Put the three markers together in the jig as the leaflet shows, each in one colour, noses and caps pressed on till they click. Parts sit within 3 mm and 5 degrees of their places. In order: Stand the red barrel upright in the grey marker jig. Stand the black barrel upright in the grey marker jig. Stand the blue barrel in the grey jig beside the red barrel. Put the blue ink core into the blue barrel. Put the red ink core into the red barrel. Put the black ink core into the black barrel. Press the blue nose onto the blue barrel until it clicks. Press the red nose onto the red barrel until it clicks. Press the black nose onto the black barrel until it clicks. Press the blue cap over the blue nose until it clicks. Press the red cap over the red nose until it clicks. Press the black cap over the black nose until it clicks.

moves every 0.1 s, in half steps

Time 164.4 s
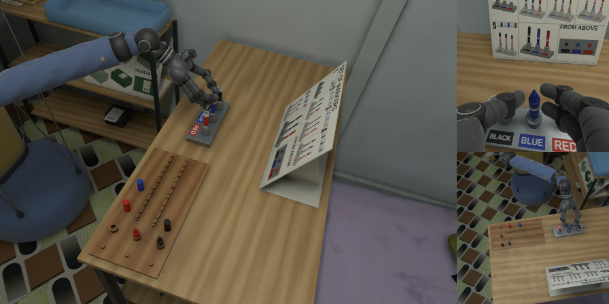C549 R502685474578560485477506403025t500476676i515522678m485525678e337666431

Ri500504500
R498488501
R498474501
R497452497
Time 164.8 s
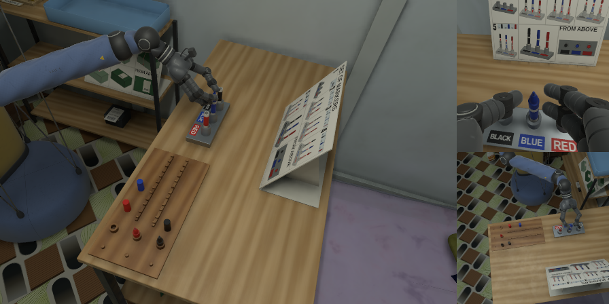C549 R502683474578560485477506403030t500473676i515525678m485526678e338665431

R493434492e517490483
R483432466500498500500e502496465
R469444435498496501500
R458470411498494501500
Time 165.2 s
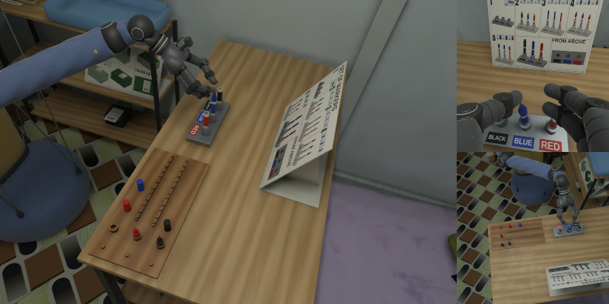C549 R498671467578561486478505403030t500473676i515525678m485525678e337665424

R454494402497492499500e420530468
R454514400497492499500e412532477
R454520402497494499500e413528486
R455522404497496499500e419524490
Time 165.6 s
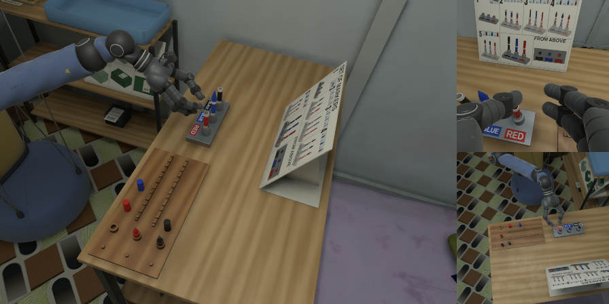C549 R489672446579560489484504401030t500473676i515526678m485525678e319671418

R453524404497498499500e425520488
R453524404497500499500e432516483
R455522404497504499500e438510478
R454522402497508499500e443504474
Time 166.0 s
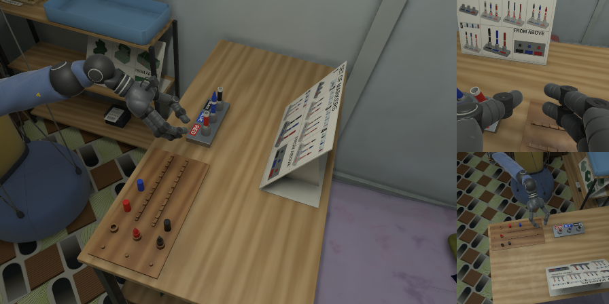C549 R479678424579560488484503401030t500473676i515526678m485525678e304675414

R455520404497512499500e448502468
R456520405497516499500e454500464
R456522405497522499500e458498462
R456520405497524497500e462494463
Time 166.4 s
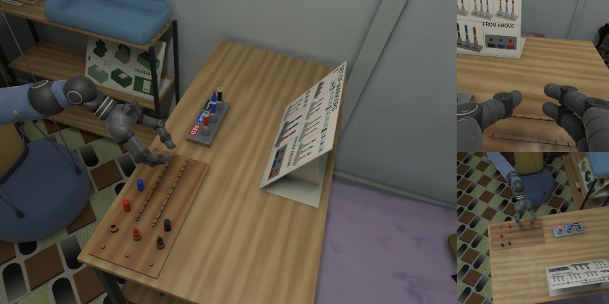C549 R470683403578559479473502404030t500473676i515526678m485525678e293675407

R455522408497526499500e466494466
R455522408497528499500e473494467
R456522405497530499500e480492469
R456524405496528500500e484492474
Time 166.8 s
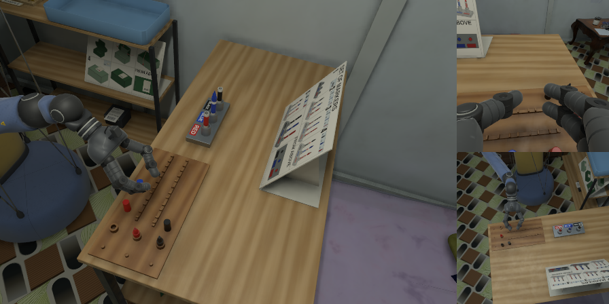C549 R460688382573558464455501411030t500473676i515526678m485525678e286674400

R458526407496528500500e486494480
R465528419497524499500e490496485
R474528437497518499500e494498489
R486524463498510501500
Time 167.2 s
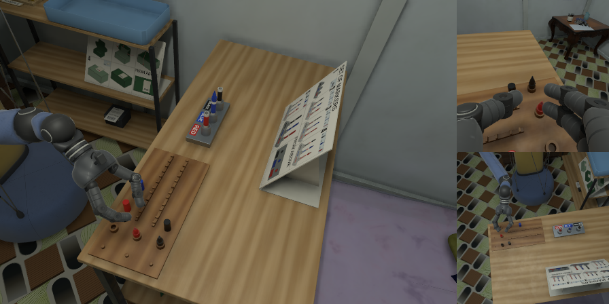C549 R453694364567556452441500419030t500473676i515526678m485525678e283673397

R496520482
R500512496
hold
R499496503
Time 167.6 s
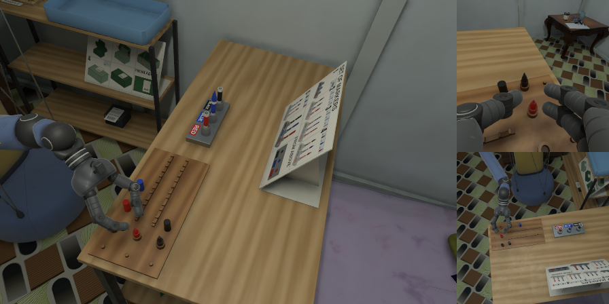C549 R453698361566557450440500420030t500473676i515526678m485525678e283673397

hold
hold
R503514501499502498500
R506536498499502496500
R507546497e505502509
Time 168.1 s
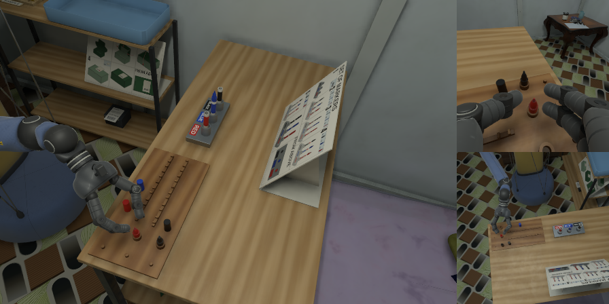C549 R453701360566556450439500421030t500473676i515526678m485525678e283673399

R507540495t500501500i500499500e507500502
R505528496t500504500i500496500m500496500e507500502
R504518499e505500502
R503508501t500504500i500496500
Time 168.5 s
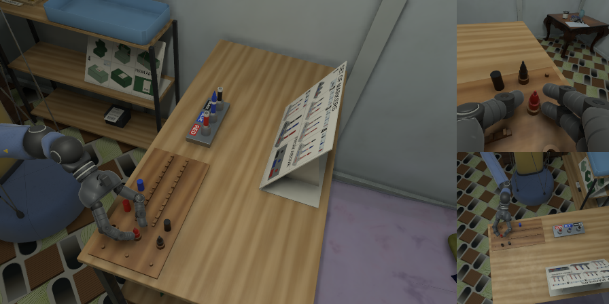C549 R455709359566555449439500421024t500476676i515523678m485523678e284673400

R500504500t500504500i500496500m500496500
Rt500504500i500496500m500496500
Rt500504500i500496500
Rt500504500i500496500m500501500
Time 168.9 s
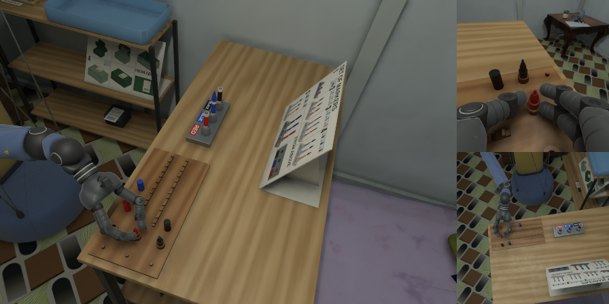C549 R455710359566555449439500421016t500481676i515519678m485520678e284673400

Rt500504500i500496500
Rt500504500i500496500
Rt500504500i500496500
Rt500504500i500496500
